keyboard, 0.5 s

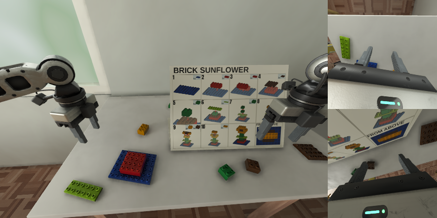R 350 274 251, 0 100 0, 100 0 -7, 88. L -252 290 284, 0 100 1, 16 -1 99, 55. Base. Camera 1110, 0 57 83, 100 0 0

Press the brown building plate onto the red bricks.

R> d115 f4 w8 q1
